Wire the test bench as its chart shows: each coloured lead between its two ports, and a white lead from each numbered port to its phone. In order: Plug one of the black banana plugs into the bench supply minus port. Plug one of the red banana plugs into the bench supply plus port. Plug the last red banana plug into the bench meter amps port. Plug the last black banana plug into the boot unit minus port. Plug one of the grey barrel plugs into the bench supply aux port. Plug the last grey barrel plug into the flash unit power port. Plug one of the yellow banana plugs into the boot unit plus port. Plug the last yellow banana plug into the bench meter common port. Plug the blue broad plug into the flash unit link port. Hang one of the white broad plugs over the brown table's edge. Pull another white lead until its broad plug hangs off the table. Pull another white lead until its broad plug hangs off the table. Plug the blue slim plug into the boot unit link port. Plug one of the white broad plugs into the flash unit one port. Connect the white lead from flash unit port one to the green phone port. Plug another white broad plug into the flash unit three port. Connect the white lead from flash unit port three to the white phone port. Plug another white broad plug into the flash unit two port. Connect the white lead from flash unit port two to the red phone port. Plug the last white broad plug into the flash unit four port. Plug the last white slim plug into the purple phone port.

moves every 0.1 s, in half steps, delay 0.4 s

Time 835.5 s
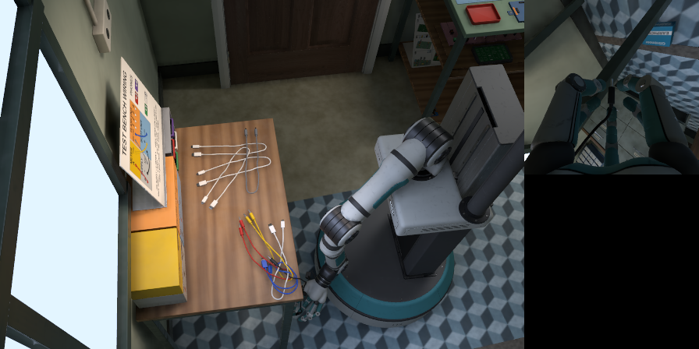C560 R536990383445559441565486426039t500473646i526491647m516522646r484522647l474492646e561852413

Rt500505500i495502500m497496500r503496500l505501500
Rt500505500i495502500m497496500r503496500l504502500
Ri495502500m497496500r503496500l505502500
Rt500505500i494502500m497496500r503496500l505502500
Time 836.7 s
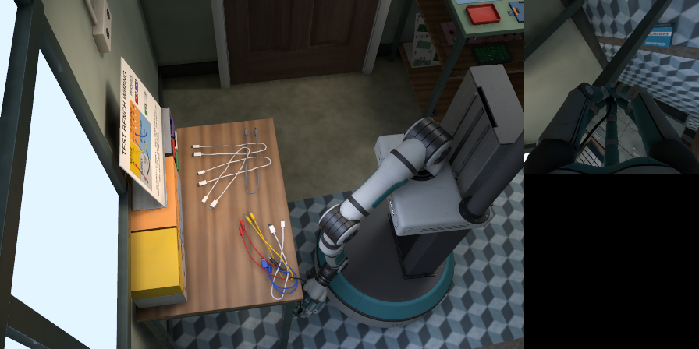C560 R536989384445559441565486426012t500487647i511497647m508512647r492512647l486496647e560852414

Rt500508497i489504495m496494495r507491495l511504495
Rt500513494i482506491m492488490r511485491l518506491
Rt500516491i478507486m489484485r513482487l522507487
hold
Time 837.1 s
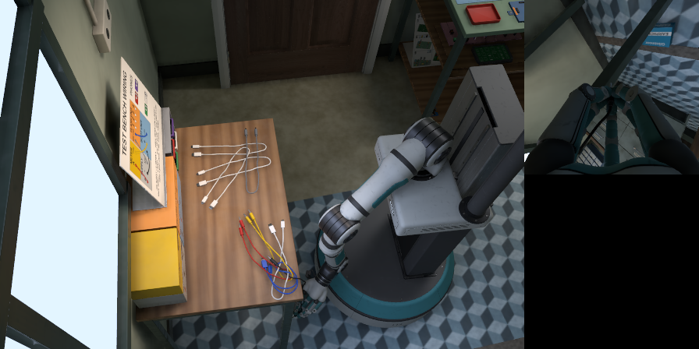C560 R536989385445559441565486426009t500487647i511496647m506509649r492511648l487495647e560852414

Rt500514492r511482487
Rt500513492l520507487
hold
hold
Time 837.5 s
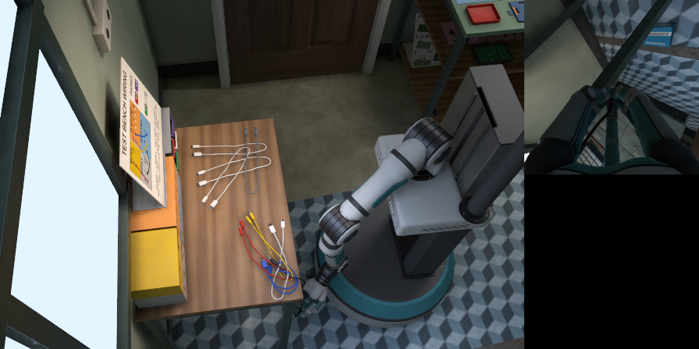C560 R536989385445559441565486426006t500490647i509497647m506508647r494510647l489496647e560852414

R512490501
R524484503
R530480504
R526482503
R516488502
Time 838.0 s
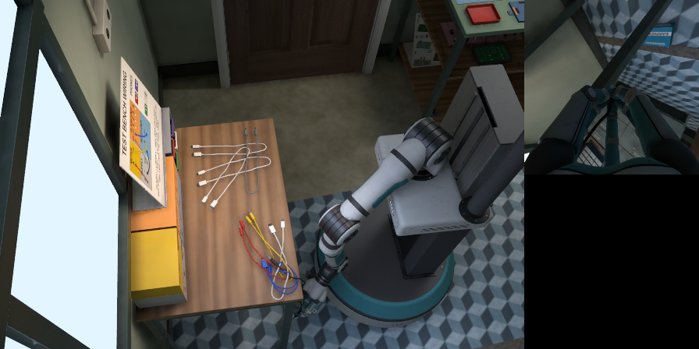C560 R536989385445559441565486426006t500490647i509497647m506508647r494510647l489497647e560852414

Ri478505486
hold
hold
R502496502
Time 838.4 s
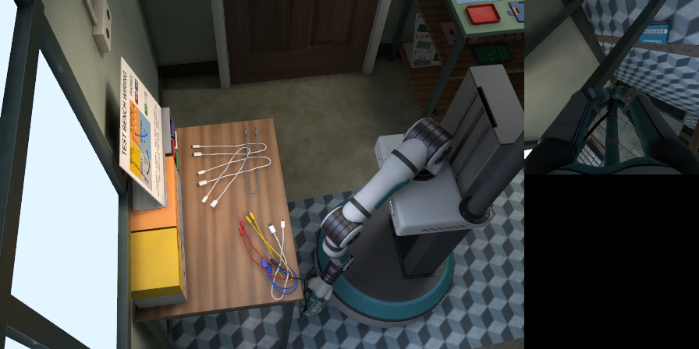C560 R542986385445559441565486426006t500490647i509497647m506508647r494510647l489497647e562849411

R502490502e500490498
R500478500i478505485r510482488e500480498
R500468500e502470498
R500460500e500462500
R500452500e498454498
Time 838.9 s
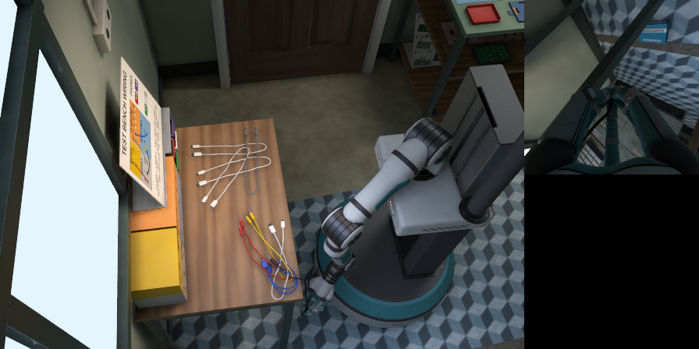C560 R543985385445559441565486426006t500490647i509497648m506508647r494510647l489497647e562848410

R502450502i480507486r512482486e498452498
R502452502e500454498
R500456500e500458498
R500460500e500462498
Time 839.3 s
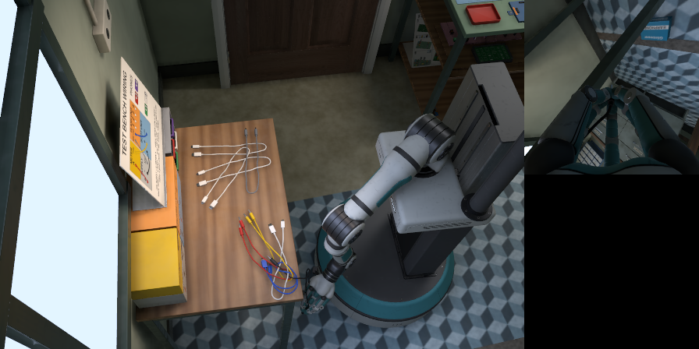C560 R542978385445559441565486426006t500490647i509497647m506508647r494510648l489496648e562840410

R502464502e502464500
R502460502e502462500
R502456502e500458498
R500460500e500462498
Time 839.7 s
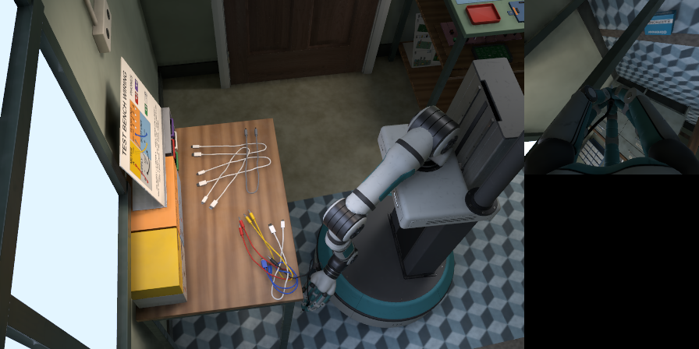C560 R542969385445559441565486426006t500490647i509498647m506508647r494510647l489497647e561832410

R500464500e502464500
R502460502e502462500
R502456502e500458498
R500462500e500462498
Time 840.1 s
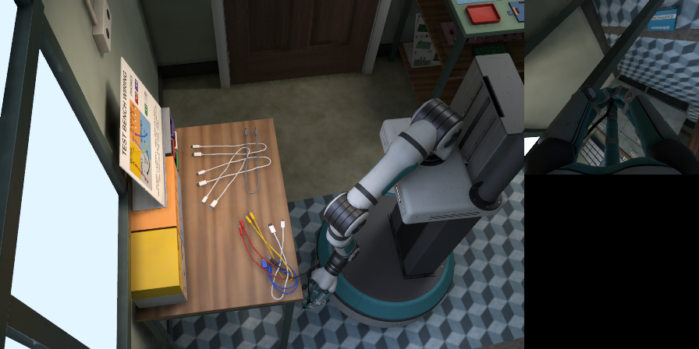C560 R542960385445559441565486426006t500490647i509498647m506508647r494510647l489497647e561824410

R500464500e502466498
R502462502e502462500
R502456502e500458500
R502456502e500458498
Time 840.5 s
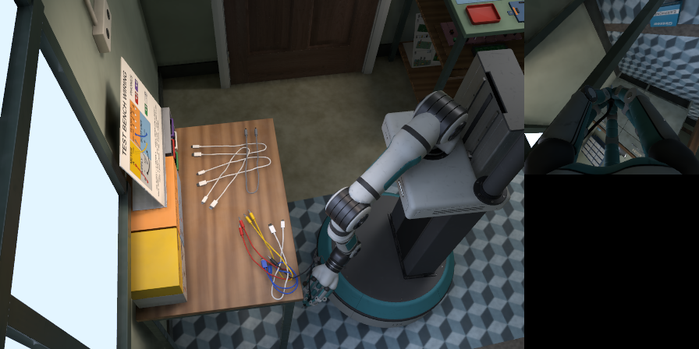C560 R542952385445559441565486426006t500490647i509498647m506508647r494510647l489497647e561815410

R500460500e500462498
R500464500e502466500
R502460502e502460500
R502458502e502458500
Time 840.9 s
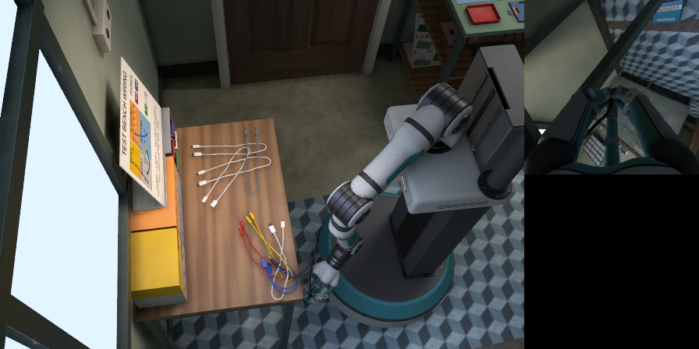C560 R542942385445559441565486426006t500490647i509498647m506508647r494510647l489497647e561805410

R502462502e504464500
R500472500e504472500
R500482500e502484500
hold
